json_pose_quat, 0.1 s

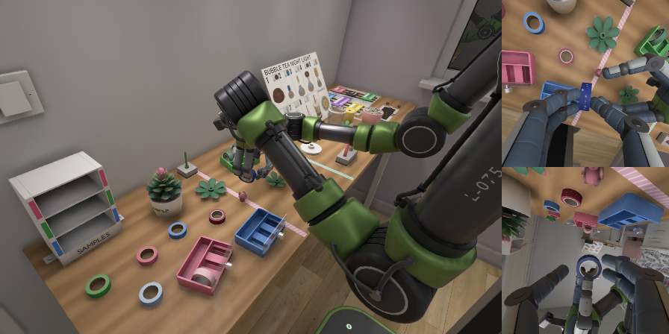R 515 75 935, -36 90 -23, -85 -42 -31, 48, tips 0 -33 145, 12 32 146, -12 32 146. L 489 109 961, 11 -7 -99, 37 -92 11, 11, tips 0 13 144, 12 -14 146, -12 -14 146. Base. Camera 131 523 1354, 52 -62 -58, -75 -66 4
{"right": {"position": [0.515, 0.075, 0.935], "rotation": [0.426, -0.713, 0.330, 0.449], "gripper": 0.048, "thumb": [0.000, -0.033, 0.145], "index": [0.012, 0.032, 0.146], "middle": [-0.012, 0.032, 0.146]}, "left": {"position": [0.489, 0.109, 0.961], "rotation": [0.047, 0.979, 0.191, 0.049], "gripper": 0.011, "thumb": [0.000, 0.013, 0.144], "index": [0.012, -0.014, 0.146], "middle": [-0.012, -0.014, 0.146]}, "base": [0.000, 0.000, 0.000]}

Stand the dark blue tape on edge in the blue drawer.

{"right": {"position": [0.532, 0.044, 0.958], "rotation": [0.452, -0.724, 0.327, 0.405], "gripper": 0.045, "thumb": [0.000, -0.029, 0.145], "index": [0.012, 0.029, 0.146], "middle": [-0.012, 0.029, 0.146]}, "left": {"position": [0.454, 0.101, 0.946], "rotation": [-0.017, 0.989, 0.148, 0.004], "gripper": 0.000, "thumb": [0.000, 0.004, 0.140], "index": [0.012, -0.007, 0.143], "middle": [-0.012, -0.006, 0.143]}}
